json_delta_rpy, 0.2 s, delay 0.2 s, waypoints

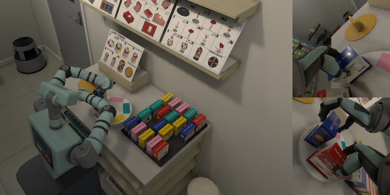R 436 186 118, -1 -20 -98, 100 -3 0, 41, tips 13 11 104, 18 65 106, 3 65 105. L 510 287 118, 0 1 -100, 28 -96 -1, 41, tips 12 -12 105, 18 -65 105, 3 -66 105. Base. Camera -182 -945 1417, 50 52 -69, 73 -69 1

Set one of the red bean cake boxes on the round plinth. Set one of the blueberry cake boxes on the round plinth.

{"right": {"position": {"x": -1.1, "y": 0.0, "z": -9.3}, "rotation": {"roll": 0.1, "pitch": 0.0, "yaw": 0.0}, "grip": 0.32, "thumb": {"thumb_x": 0.1, "thumb_y": 4.5, "thumb_z": -0.5}, "index": {"index_x": 0.2, "index_y": -2.6, "index_z": -0.7}, "middle": {"middle_x": 0.0, "middle_y": -2.0, "middle_z": -0.5}}, "left": {"position": {"x": -0.2, "y": 0.2, "z": -9.5}, "rotation": {"roll": -0.4, "pitch": 0.1, "yaw": 0.5}, "grip": 0.31, "thumb": {"thumb_x": 0.1, "thumb_y": -5.3, "thumb_z": -0.6}, "index": {"index_x": 0.1, "index_y": 2.9, "index_z": 0.0}, "middle": {"middle_x": 0.0, "middle_y": 1.9, "middle_z": 0.0}}, "base": {"forward": -0.2, "left": 1.0, "turn_left": 0.0}}
